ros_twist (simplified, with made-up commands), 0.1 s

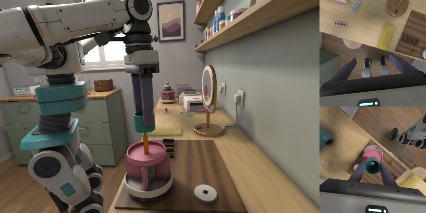R 318 -509 223, 0 0 -100, -10 100 0, 54. L 440 -12 291, 0 0 -100, 0 -100 0, 128. Base. Camera 228 -921 361, 30 92 -25, 94 -33 -5

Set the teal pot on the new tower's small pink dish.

right_twist: {linear: {x: -0.007, y: 0.004, z: -0.046}, angular: {x: 0.00, y: -0.05, z: 0.00}}
right_gripper: {position: 0.049}
left_twist: {linear: {x: 0.000, y: 0.000, z: 0.000}, angular: {x: 0.00, y: 0.00, z: 0.00}}
left_gripper: {position: 0.128}
cmd_vel: {linear: {x: 0.000, y: 0.000}, angular: {z: 0.00}}
